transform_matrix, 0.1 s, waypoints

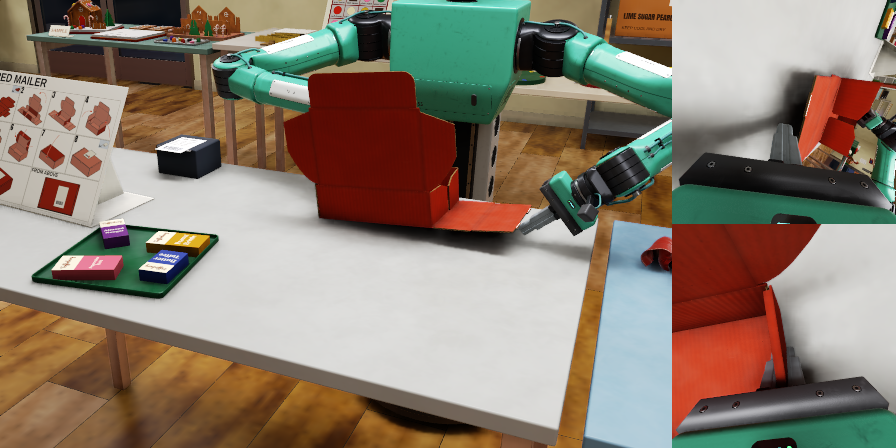R 584 -118 22, 45 7 -89, -6 -99 -12, 9. L 594 300 32, -4 -74 -67, -4 -67 74, 0. Base. Camera 1884 459 567, -84 -37 -39, -41 91 0
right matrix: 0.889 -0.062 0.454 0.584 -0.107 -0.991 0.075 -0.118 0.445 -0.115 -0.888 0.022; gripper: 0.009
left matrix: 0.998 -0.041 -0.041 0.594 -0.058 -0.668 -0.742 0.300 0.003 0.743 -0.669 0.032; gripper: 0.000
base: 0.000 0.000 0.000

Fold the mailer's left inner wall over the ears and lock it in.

right matrix: 0.885 -0.062 0.461 0.584 -0.109 -0.991 0.075 -0.118 0.453 -0.117 -0.884 0.022; gripper: 0.000
left matrix: 0.998 -0.040 -0.040 0.593 -0.057 -0.668 -0.742 0.281 0.003 0.743 -0.670 0.040; gripper: 0.001
base: 0.000 0.001 0.000
